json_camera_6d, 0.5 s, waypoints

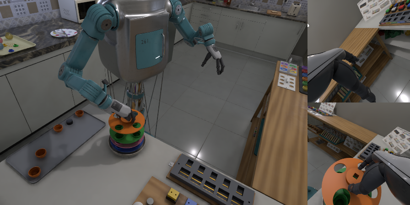R -127 72 889, 8 51 86, 92 30 -26, 32, tips 15 16 124, 14 79 125, 7 45 63. L 344 -203 1148, -8 79 61, -69 -49 54, 96, tips 15 12 123, 21 -106 124, 4 -106 125. Base. Camera 1632, 8 -79 -61
{"right": {"position": [-0.127, 0.072, 0.889], "rotation": [0.386, -0.811, 0.440, 0.919, 0.296, -0.261], "gripper": 0.032, "thumb": [0.015, 0.016, 0.124], "index": [0.014, 0.079, 0.125], "middle": [0.007, 0.045, 0.063]}, "left": {"position": [0.344, -0.203, 1.148], "rotation": [-0.723, 0.380, -0.577, -0.686, -0.489, 0.539], "gripper": 0.096, "thumb": [0.015, 0.012, 0.123], "index": [0.021, -0.106, 0.124], "middle": [0.004, -0.106, 0.125]}, "base": [0.000, 0.000, 0.000]}

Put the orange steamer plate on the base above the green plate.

{"right": {"position": [-0.128, 0.082, 0.897], "rotation": [0.386, -0.811, 0.440, 0.919, 0.297, -0.260], "gripper": 0.017, "thumb": [0.017, 0.039, 0.119], "index": [0.017, 0.056, 0.121], "middle": [0.007, 0.045, 0.063]}, "left": {"position": [0.344, -0.203, 1.148], "rotation": [-0.723, 0.380, -0.577, -0.687, -0.488, 0.538], "gripper": 0.096, "thumb": [0.015, 0.012, 0.123], "index": [0.021, -0.106, 0.124], "middle": [0.004, -0.106, 0.125]}, "base": [0.000, 0.000, 0.000]}
